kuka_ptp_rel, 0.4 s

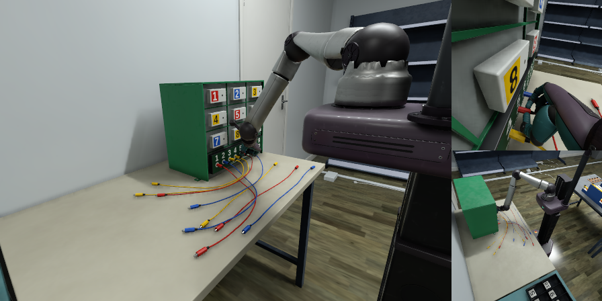R joints 42 79 29 91 44 -55 6, 581 -266 57, 51 -6 -86, -5 -100 4, 2, tips 16 35 106, 18 58 109, 7 45 63, -10 43 56, -22 42 51. Torso joints 866. Base. Camera -9 576 418, 61 -73 -31, -77 -63 -3

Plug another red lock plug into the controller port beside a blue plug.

PTP_REL {A1 -0.04, A2 0.02, A3 0.00, A4 -0.05, A5 0.05, A6 0.01, A7 -0.04}
GRIP(16.9)
SET_thumb({thumb_x 0.3, thumb_y -11.2, thumb_z 1.3})
SET_index({index_x -1.2, index_y 8.2, index_z -0.3})
SET_middle({middle_x 0.0, middle_y -0.3, middle_z 7.5})
SET_ring({ring_x 0.1, ring_y -1.3, ring_z 4.7})
SET_little({little_x 0.5, little_y -2.2, little_z 5.0})
SET_base({forward -0.2, left 0.0, turn_left -0.06})
